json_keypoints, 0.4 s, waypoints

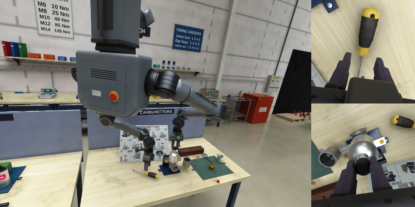R 390 -259 227, 0 0 -100, -49 87 0, 28. L 275 -90 73, 1 -1 -100, -100 -8 -1, 46. Base. Camera -579 -428 841, 90 33 -27, 37 -93 9
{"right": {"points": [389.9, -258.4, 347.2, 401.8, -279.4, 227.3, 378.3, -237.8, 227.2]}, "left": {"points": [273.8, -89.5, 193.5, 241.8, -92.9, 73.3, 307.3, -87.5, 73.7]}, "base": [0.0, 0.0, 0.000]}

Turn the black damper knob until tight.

{"right": {"points": [390.6, -257.3, 347.1, 389.4, -267.5, 227.1, 391.8, -247.7, 227.1]}, "left": {"points": [273.9, -89.2, 193.6, 242.0, -92.6, 73.4, 307.4, -87.2, 73.8]}}
